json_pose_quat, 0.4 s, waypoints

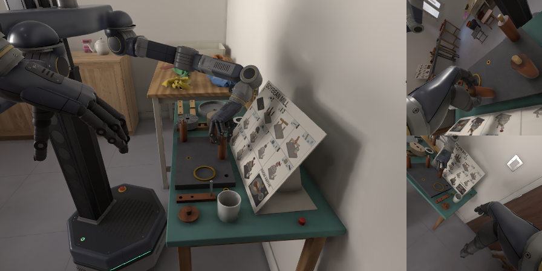R 440 -509 1094, 0 0 -100, 82 57 0, 96, tips 15 -12 123, 21 106 124, 4 106 125, -13 107 122, -28 104 102. L 580 -41 848, 14 -24 -96, 83 56 -1, 23, tips 15 -28 124, 23 -66 124, 6 -66 125, -10 -43 56, -22 -42 51. Base. Camera 707 -766 1301, -23 83 -51, 97 26 -1
{"right": {"position": [0.440, -0.509, 1.094], "rotation": [0.000, 0.461, 0.887, -0.001], "gripper": 0.096, "thumb": [0.015, -0.012, 0.123], "index": [0.021, 0.106, 0.124], "middle": [0.004, 0.106, 0.125], "ring": [-0.013, 0.107, 0.122], "little": [-0.028, 0.104, 0.102]}, "left": {"position": [0.580, -0.041, 0.848], "rotation": [0.121, 0.465, 0.874, -0.072], "gripper": 0.023, "thumb": [0.015, -0.028, 0.124], "index": [0.023, -0.066, 0.124], "middle": [0.006, -0.066, 0.125], "ring": [-0.010, -0.043, 0.056], "little": [-0.022, -0.042, 0.051]}, "base": [0.000, 0.000, 0.000]}

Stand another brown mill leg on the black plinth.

{"right": {"position": [0.440, -0.510, 1.094]}, "left": {"position": [0.580, -0.042, 0.847], "rotation": [0.126, 0.372, 0.918, -0.046], "gripper": 0.027, "thumb": [0.016, -0.026, 0.124], "index": [0.024, -0.069, 0.124], "middle": [0.005, -0.069, 0.125], "ring": [-0.011, -0.042, 0.056], "little": [-0.021, -0.042, 0.051]}}
